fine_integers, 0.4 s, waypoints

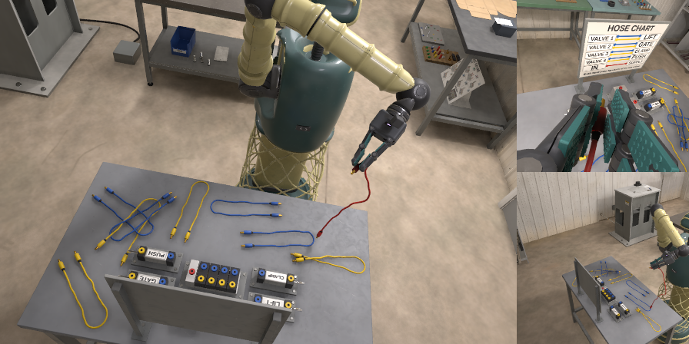R 644 81 552, 65 -51 -56, -61 -79 0, 13. Base. Camera 1301 -244 1299, -61 5 -79, -6 99 11
64375,8141,55154,23980,-8236,12712,1335,0,0,0

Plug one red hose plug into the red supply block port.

64367,8140,55164,23988,-8237,12700,737,4,1,1
